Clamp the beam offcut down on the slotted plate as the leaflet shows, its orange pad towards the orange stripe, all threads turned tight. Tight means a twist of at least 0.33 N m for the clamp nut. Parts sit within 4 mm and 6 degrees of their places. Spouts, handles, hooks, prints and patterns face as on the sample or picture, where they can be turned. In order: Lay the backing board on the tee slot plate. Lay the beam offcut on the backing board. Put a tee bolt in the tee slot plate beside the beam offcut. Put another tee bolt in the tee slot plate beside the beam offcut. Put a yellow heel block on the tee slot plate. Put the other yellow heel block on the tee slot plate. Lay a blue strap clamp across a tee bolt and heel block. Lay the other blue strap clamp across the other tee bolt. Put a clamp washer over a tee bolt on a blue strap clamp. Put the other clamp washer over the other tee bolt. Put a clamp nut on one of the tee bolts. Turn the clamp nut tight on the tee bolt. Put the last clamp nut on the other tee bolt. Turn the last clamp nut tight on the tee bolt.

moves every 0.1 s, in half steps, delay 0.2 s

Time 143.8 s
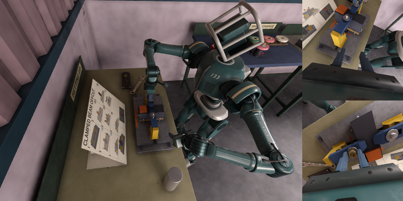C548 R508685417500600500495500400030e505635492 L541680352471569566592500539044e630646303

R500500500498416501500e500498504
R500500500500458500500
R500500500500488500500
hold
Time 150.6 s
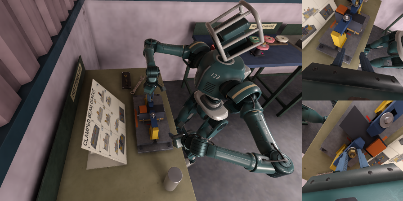C548 R508686417500600499469499405030e505635492 L541679352471569566592500539044e630646303

R500500500500390500500
R500500500500398500500e500498500
R500500500498436501500
hold
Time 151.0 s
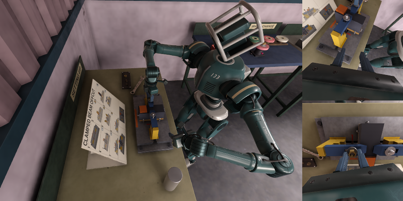C548 R508686416500600500547500412030e505636492 L541680352471569566592500539044e630646303

R500500500500496500500
hold
hold
R500500500500500500471
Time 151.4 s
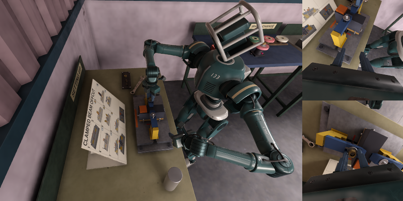C548 R508686416500600499570500428030e505636492 L541680352471569566592500539044e630646303

hold
hold
hold
R500500500500508500500
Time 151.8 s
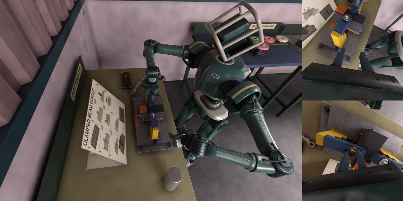C548 R508686416500600499570500429021e505636492 L541680352471569566592500539044e630646303

R500500500500546500500
R500500500502586499500
R500500500502604499500
R500500500500608500500
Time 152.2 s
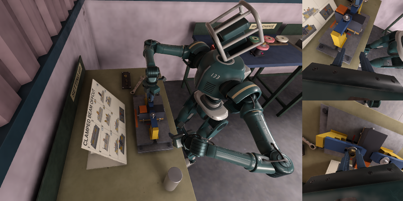C548 R508686416500600499560500420020e505636492 L541680352471569566592500539044e630646303

R501500502500608500500
R500500500499610498500
R502500499501610497500e501490497
R502500499501608497500
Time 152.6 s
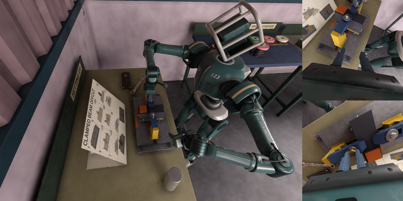C548 R508686416499600500485499401020e505635492 L541680352471569566592500539044e630646303

R502500499499608498500
R502500499499608498500
R502500499499608498500
R502500499501610497500
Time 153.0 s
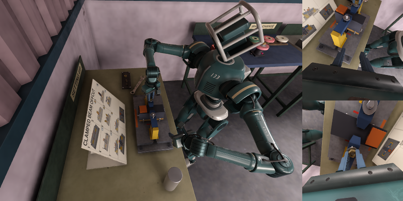C548 R508686416499600500418499442020e505633492 L541680352471569566592500539044e630646303

R502500499501610497500
R502500499500608500500
R502500499500608500500
R502500499499608498500e501490502
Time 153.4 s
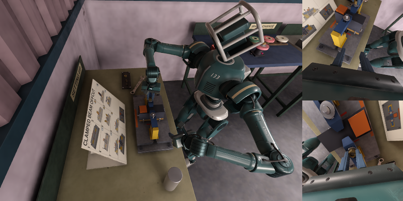C548 R508686416499600500402499519020e505633492 L541680352471569566592500539044e630646303

R500500500499610498500
R502500499499610498500
R502500499500608500500
R502500499500608500500
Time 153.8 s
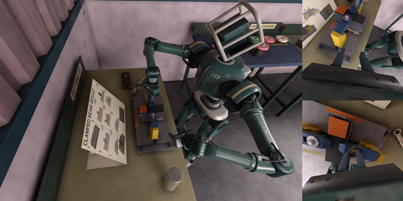C548 R508686416500600500445500584020e505631492 L541679352471569566592500539044e630645303

R500500500500610500500
R500500500500610500500
R500500500500608500500
R500500500502608499500e502488499
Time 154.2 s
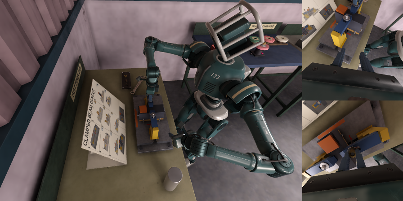C548 R508686416500600500523500597020e505630491 L541680352471569566592500539044e630645303

R500500500502608499500
R500500500502602499500
R500500500500564500500
R501500502500524500500
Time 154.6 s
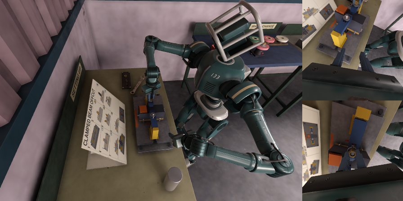C548 R508686416500600500586500551020e505628491 L541680352471569566592500539044e630646303

hold
hold
R500500500502500499510
hold
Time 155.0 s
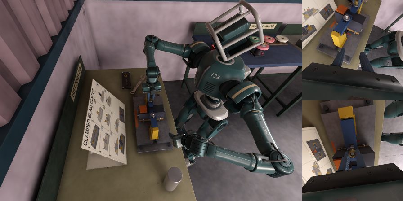C548 R508686416500600499597500525020e505628492 L541680352471569566592500539044e630646303

hold
hold
R500500500500492500500
R500500500500456500500
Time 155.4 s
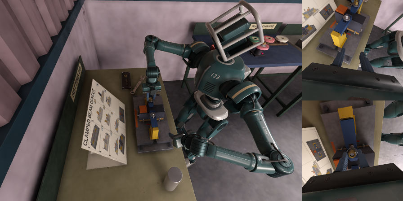C548 R508686416500600500597500525030e505628491 L541680352471569566592500539044e630646303

R500500500498416501500
R498500501498396501500
R498500501500390500500e500500500
R500500500500390500500
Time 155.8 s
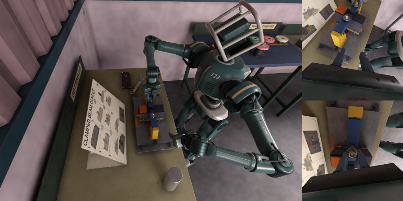C548 R508686416500600500584500554030e505629491 L541680352471569566592500539044e630646303

R500500500498392501500
R500500500498392501500
R500500500500390500500
R500500500500390500500
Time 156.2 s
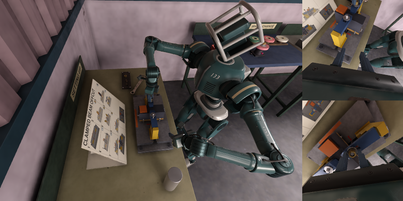C548 R508686416500600500520500598030e505630492 L541680352471569566592500539044e630646303

R500500500500392500500
R500500500498392501500
R500500500498392501500e500502500
R500500500500392500500
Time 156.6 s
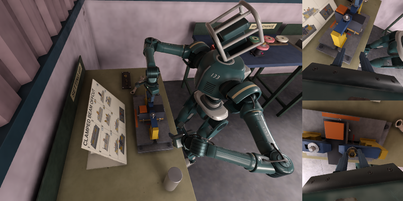C548 R508686416500600500451500587030e505632491 L541680352471569566592500539044e630646303

R500500500500392500500
R500500500498390501500
R499500503500390500500
R501500502500392500500e500500500
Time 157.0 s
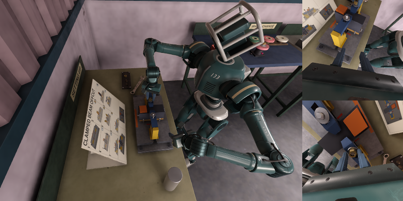C548 R508686416500600500401500516030e505633491 L541680352471569566592500539044e630646303

R500500500500392500500
R500500500500390500500
R500500500499390498500
R499500498499392498500
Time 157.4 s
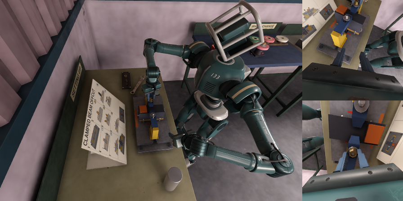C548 R508686417499600500414499448030e505634492 L541679352471569566592500539044e630646303

R500500500498392501500
R500500500498392501500e500500500
R500500500500392500500
R500500500500390500500
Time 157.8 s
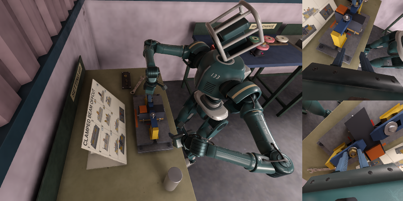C548 R508686416500600499488499401030e505636492 L541680352471569566592500539044e630646303

R500500500500398500500
R500500500500436500500
R500500500
R500500500500496500500
